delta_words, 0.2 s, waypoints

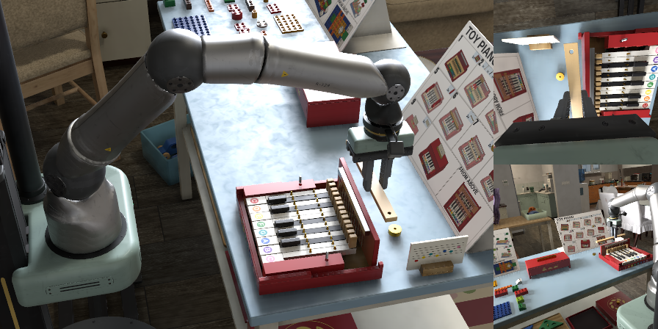R 234 928 1095, 0 100 -1, -98 0 -20, 21. Base. Camera 1059, -1 63 78, 100 1 0

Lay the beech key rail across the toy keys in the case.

R left 87 down 10 near 31 ccw 1 close 21 B500500500
